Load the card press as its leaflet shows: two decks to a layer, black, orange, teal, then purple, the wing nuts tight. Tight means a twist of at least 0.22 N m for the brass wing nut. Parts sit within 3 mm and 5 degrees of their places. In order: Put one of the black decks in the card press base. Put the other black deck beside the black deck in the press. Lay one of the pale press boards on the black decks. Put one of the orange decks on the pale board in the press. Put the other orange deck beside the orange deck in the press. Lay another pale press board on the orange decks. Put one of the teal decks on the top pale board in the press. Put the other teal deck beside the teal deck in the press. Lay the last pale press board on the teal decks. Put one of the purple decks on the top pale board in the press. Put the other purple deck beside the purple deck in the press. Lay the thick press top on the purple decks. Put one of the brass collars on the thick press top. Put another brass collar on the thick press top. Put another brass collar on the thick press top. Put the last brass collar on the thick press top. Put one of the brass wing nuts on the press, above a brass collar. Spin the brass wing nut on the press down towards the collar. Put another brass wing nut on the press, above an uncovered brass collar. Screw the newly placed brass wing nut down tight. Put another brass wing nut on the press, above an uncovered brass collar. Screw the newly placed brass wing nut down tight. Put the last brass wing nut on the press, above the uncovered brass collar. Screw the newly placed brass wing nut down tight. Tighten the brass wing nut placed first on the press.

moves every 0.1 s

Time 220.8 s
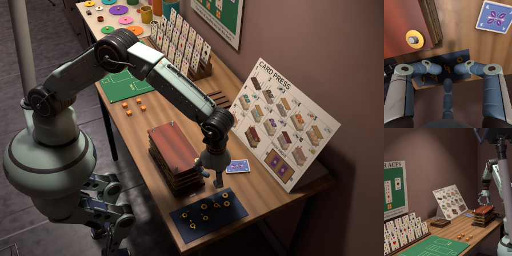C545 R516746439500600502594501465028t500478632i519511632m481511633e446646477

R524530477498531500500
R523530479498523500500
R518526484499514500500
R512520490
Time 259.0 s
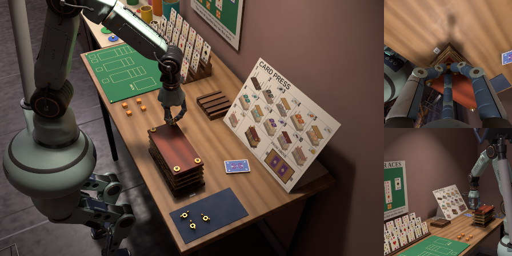C545 R479734499498600499565500424010t500489647i512507646m487507647e411619506

R500502500500502500500
R500501500500510500500
R501501500500521500500
R501501500500532500500
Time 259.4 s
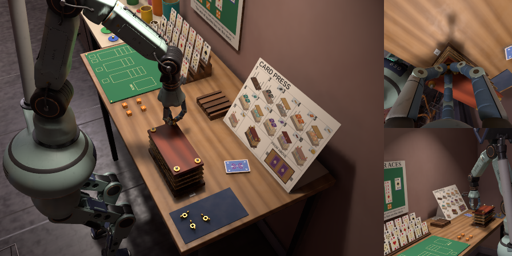C545 R479734499498600499552500414010t500489647i512506646m488508647e411619506

R500501500499541500500
R500501500499545501500
R500501500500544501500i486498494m512491493
R500501499500537500500
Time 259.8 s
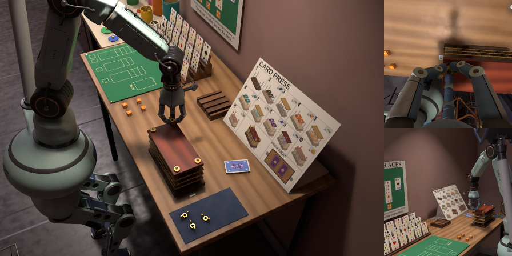C545 R480734500498600500492500400010t500490646i513505646m489509647e411619506

R500501500500528500500
R499501500500515500500i486499494m511490493
R499501500500505500500
hold
